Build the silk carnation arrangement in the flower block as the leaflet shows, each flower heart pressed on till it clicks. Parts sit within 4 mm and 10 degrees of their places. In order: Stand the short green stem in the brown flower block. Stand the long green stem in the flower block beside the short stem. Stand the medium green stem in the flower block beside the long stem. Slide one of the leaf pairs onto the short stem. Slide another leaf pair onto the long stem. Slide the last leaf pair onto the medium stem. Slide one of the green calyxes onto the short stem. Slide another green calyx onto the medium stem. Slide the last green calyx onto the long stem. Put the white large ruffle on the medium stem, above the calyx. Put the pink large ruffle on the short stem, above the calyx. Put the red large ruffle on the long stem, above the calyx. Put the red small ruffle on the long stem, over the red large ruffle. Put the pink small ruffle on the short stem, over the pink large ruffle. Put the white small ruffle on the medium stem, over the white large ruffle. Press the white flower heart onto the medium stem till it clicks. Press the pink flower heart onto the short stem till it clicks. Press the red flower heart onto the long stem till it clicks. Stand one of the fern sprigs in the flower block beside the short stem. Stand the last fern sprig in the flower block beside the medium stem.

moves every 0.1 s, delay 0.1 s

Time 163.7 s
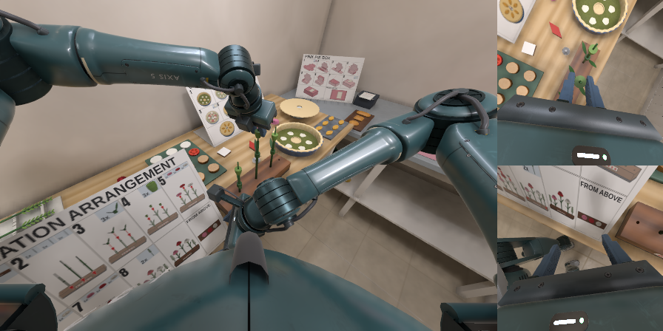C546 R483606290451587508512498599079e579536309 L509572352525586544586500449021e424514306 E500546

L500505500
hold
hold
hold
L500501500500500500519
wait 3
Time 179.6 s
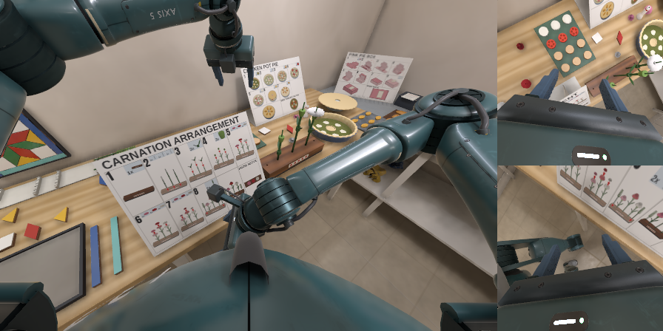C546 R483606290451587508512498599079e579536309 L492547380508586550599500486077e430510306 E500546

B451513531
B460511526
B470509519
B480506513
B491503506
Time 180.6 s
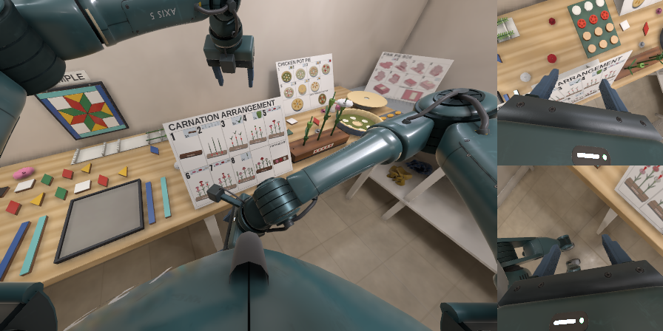C546 R483606290451587508512498599079e579536308 L492547380507586550599500486077e429510305 E500546

B502515506
B503517506
B503520507
B503522509
B504524510
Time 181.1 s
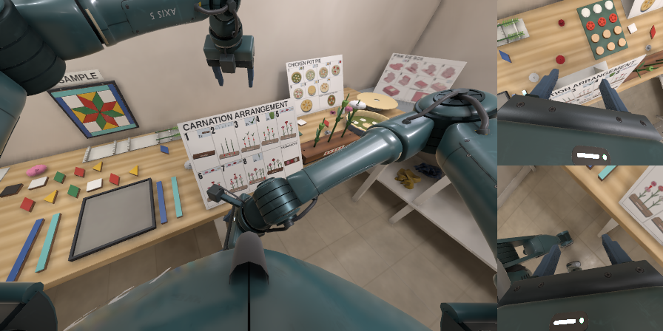C546 R483606290451587508512498599079e579536309 L492547380507586550599500486077e430510306 E500546

B504526510
B505529511
B505530512
B505532512
B505534513
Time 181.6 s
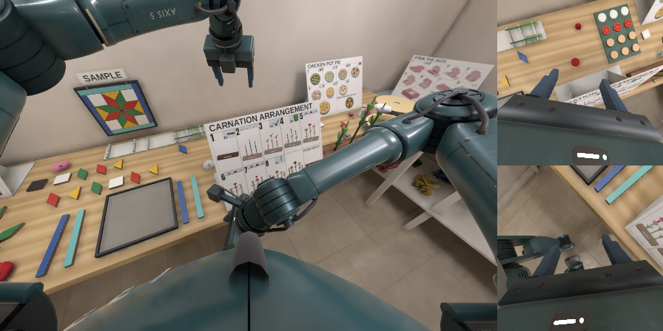C546 R483606290451587508512498599079e579536309 L492547380507586550599500486077e430510306 E500546

B506535514
B506536514
B506537514
B506538515
B507538515
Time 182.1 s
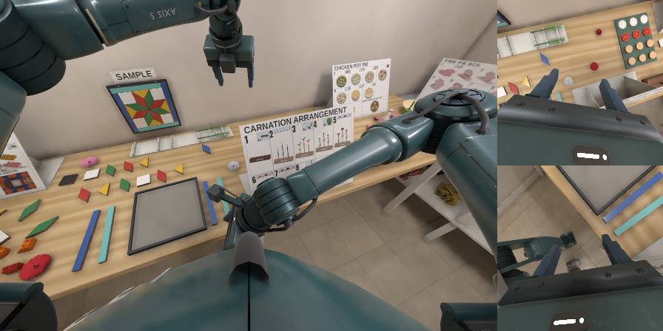C546 R483606290451587508512498599079e579536309 L492547380507586550599500486077e430510306 E500546

B507539515
B506539515
B506540516
B506539516
B507539515
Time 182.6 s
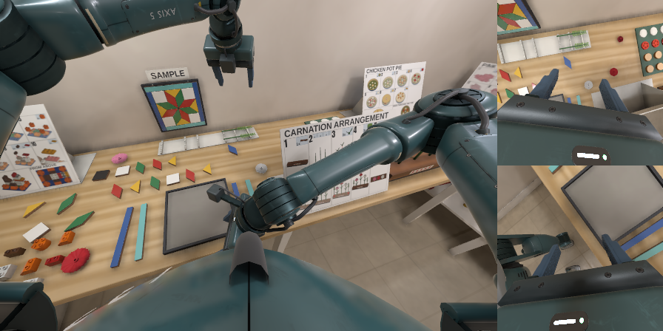C546 R483606290451587508512498599079e579536309 L492547380507586550599500486077e430510306 E500546

B507538514
B506538514
B505537515
B506535514
B506534513
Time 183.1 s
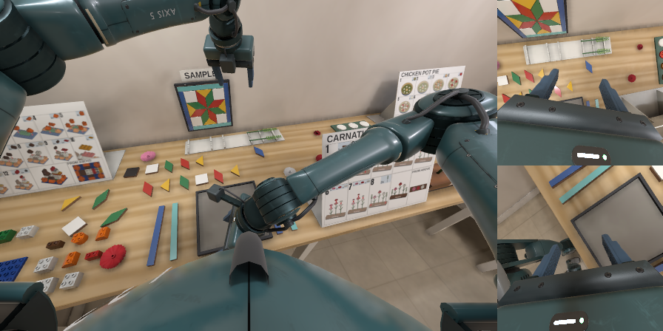C546 R483606290451587508512498599079e579536309 L492547380508586550599500486077e430510306 E500546

B505533513
B505531512
B505529511
B505527511
B504525510
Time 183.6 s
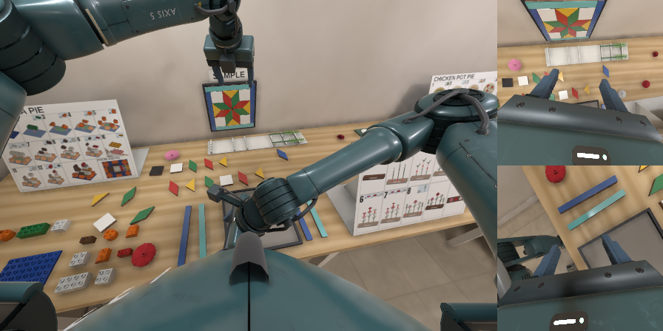C546 R483606290451587508512498599079e579536309 L492547380508586550599500486077e430510306 E500546

B504523509
B503521508
B503518507
B503515506
B503513505
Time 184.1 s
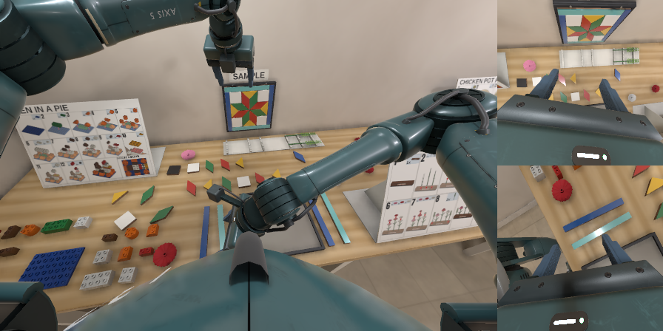C546 R483606290451587508512498599079e579536309 L492547380508586550599500486077e430510306 E500546

B502510504
B501507503
B500505502
hold
hold
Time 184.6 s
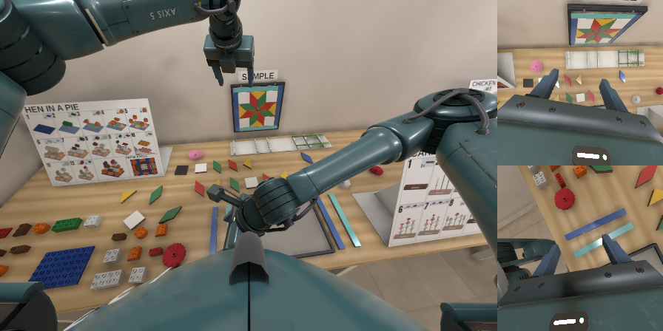C546 R483606290451587508512498599079e579536309 L492547380508586550599500486077e430510306 E500546

hold
L494509501
L486519502
L477529504
L472536505
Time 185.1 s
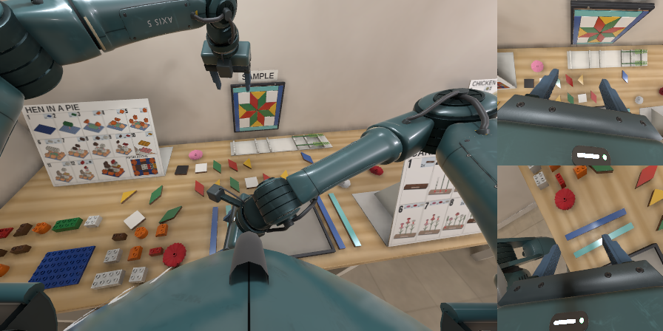C546 R483606290451587508512498599079e579536309 L489551381507586550599500486077e427512306 E500546

L470541505
L469541506
L469541506
L469542505
L469542505
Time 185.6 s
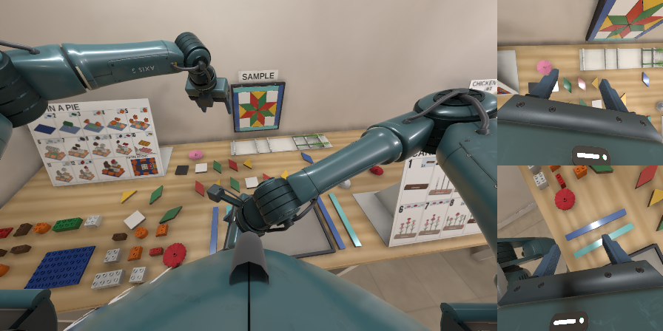C546 R483606290451587508512498599079e579536309 L473572384508586550599500486077e414523305 E500546

L469541505
L469541505
L469541505e488516495
L469541505
L469540506
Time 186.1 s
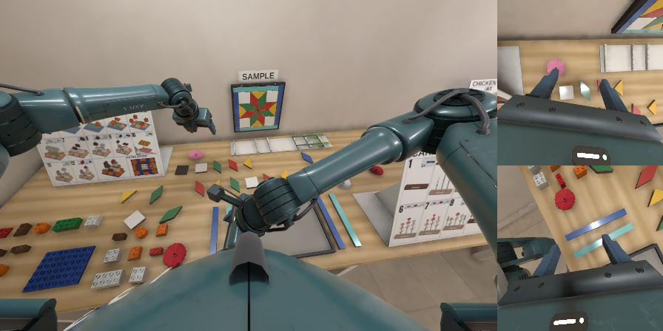C546 R483606290451587508512498599079e579536309 L456595387508586550599500486077e405533302 E500546

L469541505
L471539505
L477530504
L484520502
L492510501
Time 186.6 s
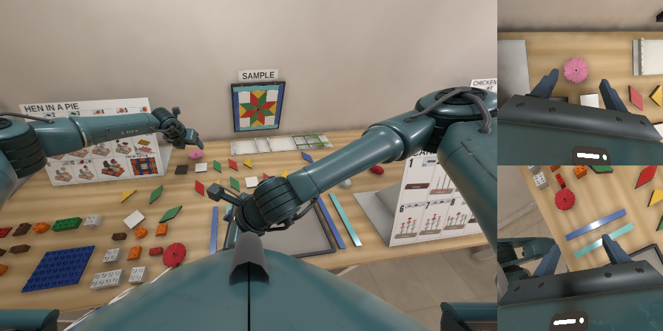C546 R483606290451587508512498599079e579536309 L440615390508586550599500486077e401544300 E500546

hold
L501500500
hold
hold
hold
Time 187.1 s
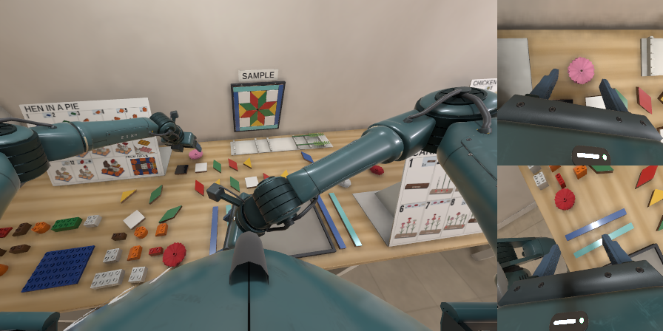C546 R483606290451587508512498599079e579536309 L438618390508586550599500486077e401545300 E500546

L502506503
L503513507
L504517508
L503517509
L502515508
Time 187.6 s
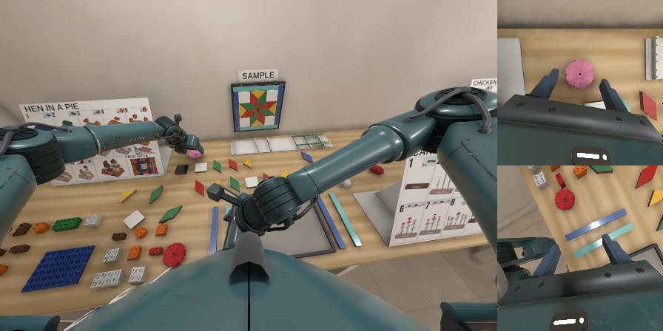C546 R483606290451587508512498599079e579536309 L440624393508586550599499486077e405548301 E500546

L502511507
L501510505
L501509505
L501506503
hold
